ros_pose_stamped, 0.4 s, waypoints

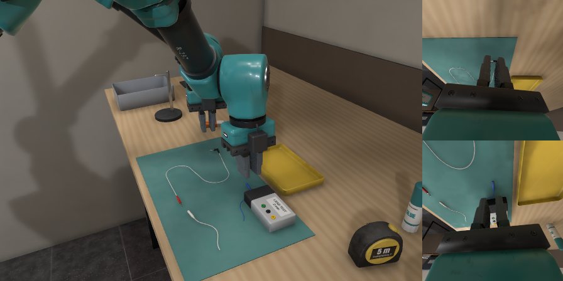R 680 -68 62, -1 -7 -100, 99 -16 0, 15. L 711 151 62, -4 -6 -100, 93 -35 -1, 12. Camera 347 -495 435, 43 75 -49, 85 -52 -5
right_pose: {position: {x: 0.6796, y: -0.0676, z: 0.0620}, orientation: {x: 0.760, y: 0.649, z: -0.025, w: 0.024}}
right_gripper: {position: 0.0147}
left_pose: {position: {x: 0.7105, y: 0.1510, z: 0.0618}, orientation: {x: 0.822, y: 0.568, z: -0.032, w: 0.014}}
left_gripper: {position: 0.0119}

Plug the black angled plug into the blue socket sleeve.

right_pose: {position: {x: 0.6831, y: -0.0703, z: 0.0146}, orientation: {x: 0.760, y: 0.650, z: -0.026, w: 0.024}}
left_pose: {position: {x: 0.7106, y: 0.1509, z: 0.0618}, orientation: {x: 0.822, y: 0.568, z: -0.032, w: 0.014}}
